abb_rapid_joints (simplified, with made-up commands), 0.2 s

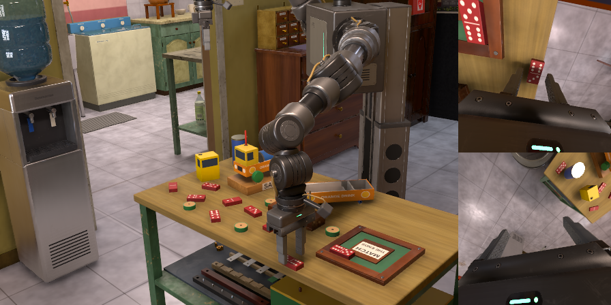R joints 150 -1 -147 96 -27 55 -172, 518 -98 394, 0 0 -100, 0 100 0, 110. L joints 84 65 -124 37 -62 29 14, 401 774 30, 0 0 -100, 83 56 0, 46. Torso joints 737. Base. Camera 624 1819 666, -8 -94 -34, -99 10 -5
T_ROB_R: MoveAbsJ [150.3,-1.1,-146.8,95.5,-26.9,55.4,-172.4], v10, fine, tool0;
T_ROB_R: g_MoveTo 110.0;
T_ROB_L: MoveAbsJ [84.4,65.2,-124.2,36.6,-62.0,29.1,13.5], v10, fine, tool0;
T_ROB_L: g_MoveTo 46.4;
Set_torso [737.1];
Set_base [0.0,0.0,0.0];

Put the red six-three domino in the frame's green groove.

T_ROB_L: MoveAbsJ [82.5,64.5,-123.9,35.4,-60.6,30.0,14.1], v50, fine, tool0;
